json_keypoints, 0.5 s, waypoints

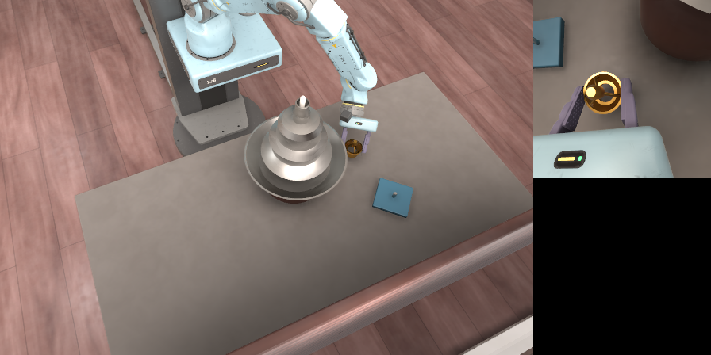R 596 220 45, 61 -45 -65, -59 -81 0, 52. Base. Camera 1092 -260 991, -45 21 -87, 41 91 1
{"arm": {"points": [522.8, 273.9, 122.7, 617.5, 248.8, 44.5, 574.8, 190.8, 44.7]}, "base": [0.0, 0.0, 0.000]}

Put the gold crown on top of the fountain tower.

{"arm": {"points": [547.3, 230.4, 304.8, 642.1, 214.4, 226.6, 612.7, 159.8, 226.7]}}
